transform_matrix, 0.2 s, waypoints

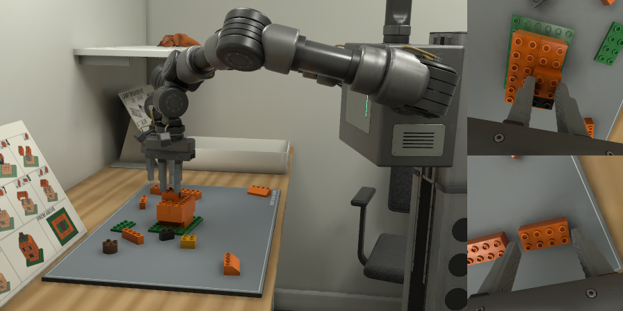R 631 -233 840, 0 0 -100, 88 -47 0, 61. L 593 47 885, 0 0 -100, 95 -31 0, 25. Base. Camera 533 1391 1242, -7 -98 -20, -100 6 2
right matrix: 0.474 0.881 0.001 0.631 0.881 -0.474 -0.002 -0.233 -0.001 0.002 -1.000 0.840; gripper: 0.061
left matrix: 0.314 0.949 0.002 0.593 0.949 -0.314 -0.001 0.047 0.000 0.003 -1.000 0.885; gripper: 0.025
base: 0.000 0.000 0.000

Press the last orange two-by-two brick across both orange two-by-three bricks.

right matrix: 0.474 0.881 0.000 0.631 0.881 -0.474 -0.002 -0.233 -0.001 0.001 -1.000 0.839
left matrix: 0.314 0.949 -0.005 0.593 0.949 -0.314 -0.004 0.047 -0.006 -0.003 -1.000 0.884; gripper: 0.035
